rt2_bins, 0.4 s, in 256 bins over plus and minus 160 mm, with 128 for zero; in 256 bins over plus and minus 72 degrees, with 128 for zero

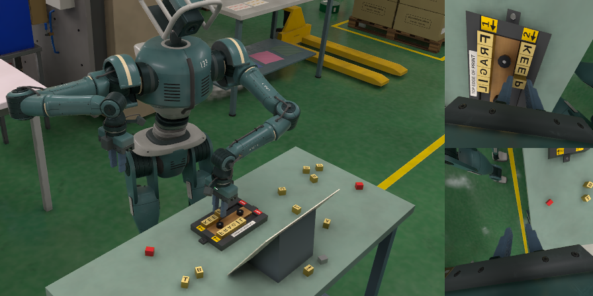R 291 -328 260, 0 1 -100, 95 33 0, 28. L 401 -17 50, -1 0 -100, -97 -26 1, 25. Base. Camera 1587 -788 1163, -72 46 -52, 51 86 6

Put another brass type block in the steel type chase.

0 128 128 128 128 128 128 190 130 126 121 128 128 128 216 128 128 128
